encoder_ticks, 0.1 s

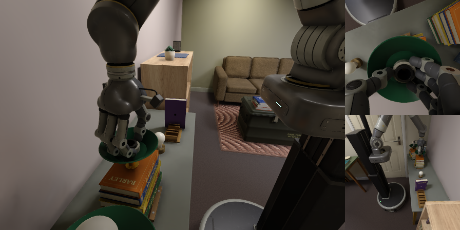R joints -20 33 2 107 -14 47 -58, 551 195 240, 0 0 -100, 37 93 0, 46, tips 0 -32 175, 30 23 176, 0 38 178, -30 20 176. Torso joints 903. Base. Camera 385 532 510, 13 -88 -46, -99 -16 2
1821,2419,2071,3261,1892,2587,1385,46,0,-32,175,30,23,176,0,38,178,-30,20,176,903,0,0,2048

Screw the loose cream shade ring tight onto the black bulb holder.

1740,2424,1977,3260,1963,2591,1658,31,0,-9,167,30,18,174,0,14,173,-30,18,175,902,0,0,2048
